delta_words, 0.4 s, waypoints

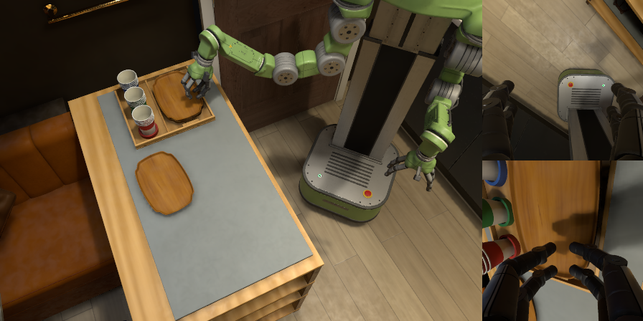R -217 1172 1030, -38 91 -18, 81 42 40, 17, tips 18 -16 147, 18 17 147, -18 17 147, -18 -16 147. L 577 1250 685, 0 100 0, -90 0 43, 126, tips 18 74 147, 18 -74 147, -18 -74 147, -18 74 147. Base. Camera 2048, -2 85 52, 100 2 0

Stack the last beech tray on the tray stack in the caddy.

R left 3 down 16 near 164 ccw 2 close 1t500500500i500499500m500500500r500500500 L right 0 B500500500
